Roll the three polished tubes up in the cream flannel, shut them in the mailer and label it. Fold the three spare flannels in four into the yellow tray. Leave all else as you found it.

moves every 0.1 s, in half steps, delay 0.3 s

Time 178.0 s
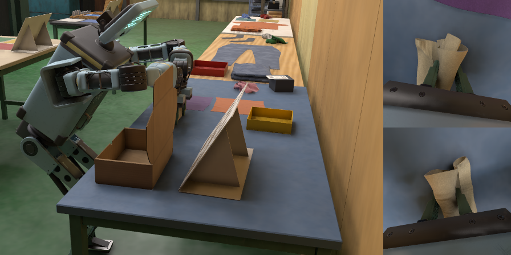C520 R484665712500600500403500524028e450598643 L492666744500600500597499476026e485603820

R500510500500500500490 L500504502500502500490
R500510498500500500490 L500504502500502500490
R500510498500500500490 L500504500500500502490
hold
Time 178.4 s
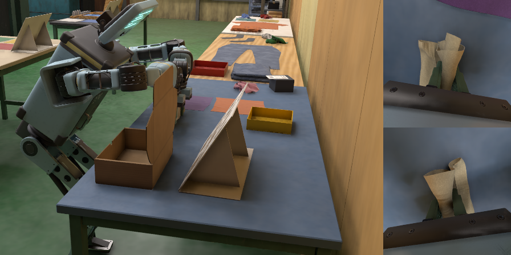C520 R484664712500600500403500523020e450598643 L492666744500600500597500477020e485603820

hold
R500504498 L500500502502502500500
R500498498 L500496502
R500494498 L500492500
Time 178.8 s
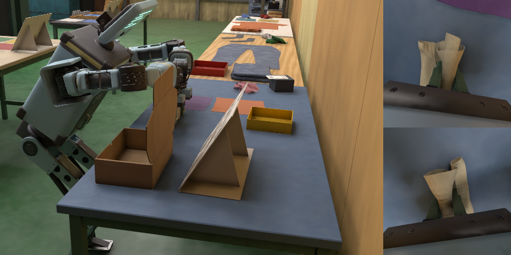C520 R483664712500600501403500523020e450598643 L492666744500600500597500477020e485603820

R500490498498500500500 L500490500
R500488498e499486504 L500488502
R502488500 L498488502
R502488500 L498488502
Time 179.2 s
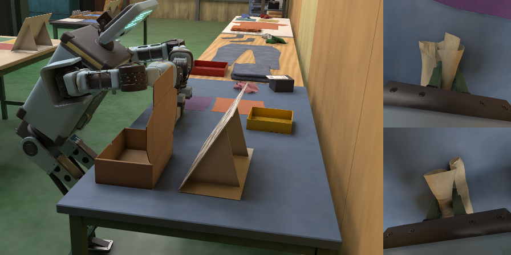C520 R483663712500600500403500524020e450598643 L492664744501600500597499476020e485603820

R502488498 L500488500
R500488498 L500488500
R500488498 L498488500
hold
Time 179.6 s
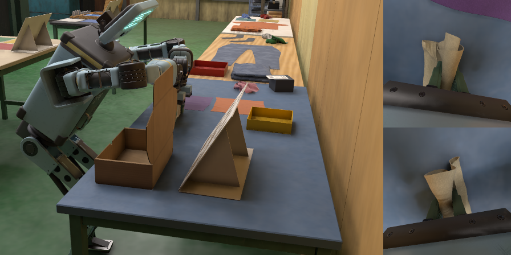C520 R483661712500600500403500523020e449596643 L492662744501600500597499477020e484602820

L500496502
hold
hold
hold
